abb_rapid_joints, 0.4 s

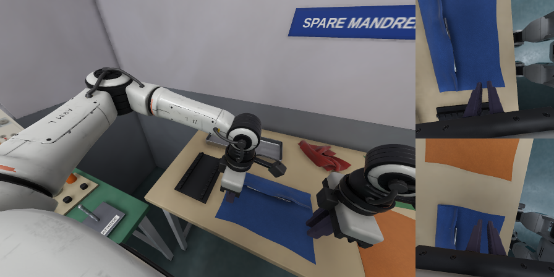R joints 113 41 -120 119 -81 69 -20, 387 -168 902, 0 0 -100, -100 -3 0, 14. L joints 97 25 -101 111 -87 80 -3, 383 63 902, 0 0 -100, -100 -4 0, 14. Torso joints 352. Base. Head 25 40. Camera 147 36 1331, 69 32 -64, 42 -91 0
T_ROB_R: MoveAbsJ [112.9,40.5,-120.0,118.8,-81.2,69.5,-19.6], vmax, fine, tool0;
T_ROB_R: g_MoveTo 14.1;
T_ROB_L: MoveAbsJ [97.4,25.1,-101.0,111.1,-86.6,80.4,-2.7], vmax, fine, tool0;
T_ROB_L: g_MoveTo 14.1;
Set_torso [352.4];
Set_base [0.0,0.0,0.0];
Set_head [25.0,40.0];

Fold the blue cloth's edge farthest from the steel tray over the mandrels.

T_ROB_R: MoveAbsJ [112.8,40.7,-120.1,119.6,-81.5,69.3,-18.9], vmax, fine, tool0;
T_ROB_L: MoveAbsJ [97.1,25.2,-101.2,112.0,-86.9,80.3,-2.2], vmax, fine, tool0;
Set_base [-0.1,0.0,0.0];
